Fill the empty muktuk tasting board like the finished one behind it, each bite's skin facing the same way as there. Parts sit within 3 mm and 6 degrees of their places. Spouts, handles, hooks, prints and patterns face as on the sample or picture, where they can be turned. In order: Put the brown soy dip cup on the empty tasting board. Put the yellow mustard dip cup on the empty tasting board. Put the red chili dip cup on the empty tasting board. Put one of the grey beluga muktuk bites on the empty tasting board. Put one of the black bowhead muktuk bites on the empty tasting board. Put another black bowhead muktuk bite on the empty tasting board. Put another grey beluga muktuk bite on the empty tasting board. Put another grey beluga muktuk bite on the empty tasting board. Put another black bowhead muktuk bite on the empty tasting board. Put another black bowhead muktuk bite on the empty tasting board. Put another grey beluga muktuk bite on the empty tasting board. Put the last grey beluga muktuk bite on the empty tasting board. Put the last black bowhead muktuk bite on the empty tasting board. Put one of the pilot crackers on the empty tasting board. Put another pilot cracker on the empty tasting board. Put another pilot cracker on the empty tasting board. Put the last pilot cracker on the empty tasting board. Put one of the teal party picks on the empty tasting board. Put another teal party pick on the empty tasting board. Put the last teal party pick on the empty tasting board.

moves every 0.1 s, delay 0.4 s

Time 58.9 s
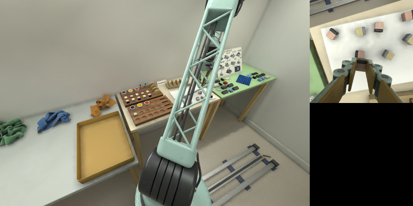C543 R598659481501600501400501498024e557500394

R443500463498495502500
R443500463498495502500
R443501463497495502500
R444501463497495502500
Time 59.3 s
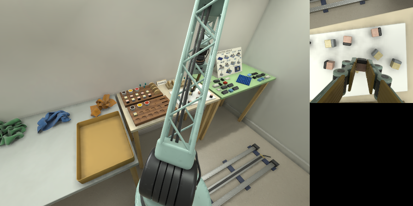C543 R575659466502600502400502490024e544488387

R443501463498494502500
R443500464498494501500
R443500463498495501500
R443501464498495502500
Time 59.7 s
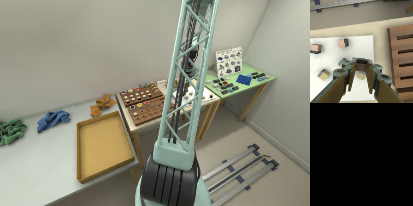C543 R552659451502600502401502483024e531479381

R444501463498495502500
R444501464498495502500
R442501463498495502500
R443501464498495502500
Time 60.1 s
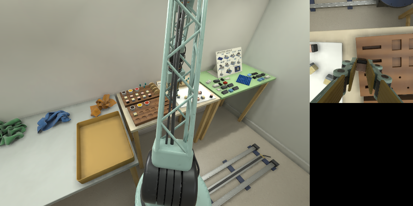C543 R528659437503600501403503476024e517472375

R443500464499494502500
R443501464499494502500
R443501463498495502500
R444504465498495502500
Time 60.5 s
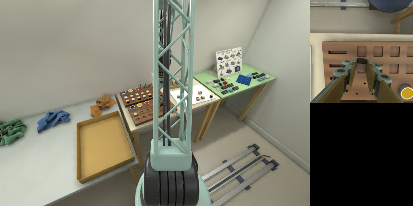C543 R505660422502600501405503469024e502468369

R452512469498495503500
R461520475498496503500
R476522484
R486516492498499502500
